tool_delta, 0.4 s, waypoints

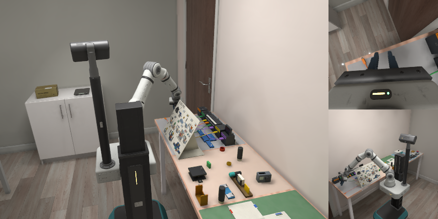R 76 800 1922, 2 85 53, 100 0 -4, 26. Base. Camera 900, -1 39 92, 100 3 0

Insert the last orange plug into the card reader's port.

R457409528527504457500
